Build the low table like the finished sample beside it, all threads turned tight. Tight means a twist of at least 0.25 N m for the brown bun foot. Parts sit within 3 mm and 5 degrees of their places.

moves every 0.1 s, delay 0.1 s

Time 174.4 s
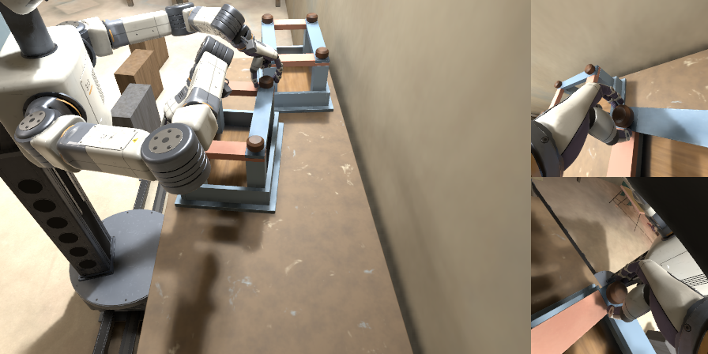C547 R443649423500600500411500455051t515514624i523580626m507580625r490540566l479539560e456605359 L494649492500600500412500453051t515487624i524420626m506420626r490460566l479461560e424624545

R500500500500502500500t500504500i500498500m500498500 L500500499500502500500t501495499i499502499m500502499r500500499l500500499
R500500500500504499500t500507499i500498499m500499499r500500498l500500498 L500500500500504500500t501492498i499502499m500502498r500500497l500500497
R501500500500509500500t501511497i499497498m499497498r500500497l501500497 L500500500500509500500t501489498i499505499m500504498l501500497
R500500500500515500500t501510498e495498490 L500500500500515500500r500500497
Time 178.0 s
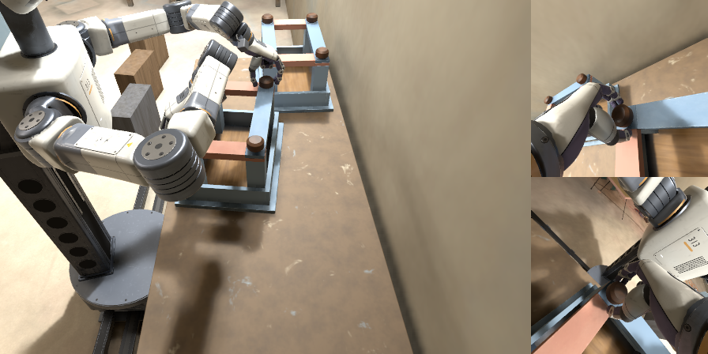C547 R443649423500600500407500464052t515513625i524580625m506580625r490541565l478540558e455605357 L494649491500600499407500462052t515487624i524419625m506420625r490460564l479461558e423623548

Rl500500501
hold
Rt500505500i500495500m500495500 Lt500495500i500505500m500505500
R500501500i500494500m500494500 Lt500488500i500512500m500512500
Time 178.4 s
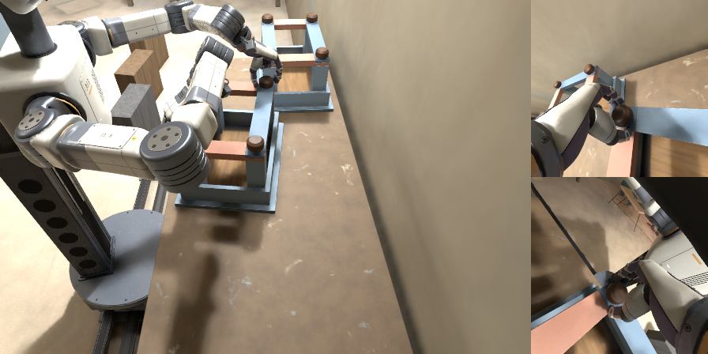C547 R443649423500600500411500455052t515513625i524580625m506580625r490540566l478540559e456604359 L494649491500600500412500453052t515487624i524419625m506420625r490460566l479461559e424622546

Rt500506500i500498500m500498500r500500499l500500499 Li500512500
R499500500500502500500t500503500i500497500m500497500r500500501l500499500 L500500500500501500500t500496500i500501500m500502500r500500499
R500500500500504500500t500504500i500500501m500495500 L500500500500503500500t501493498i499501499m500502498r500500497l500500498
R500500500500509500500t500499500i500500501r500500501 L500500500500509500500t501489498i499503499m500503498l501500497
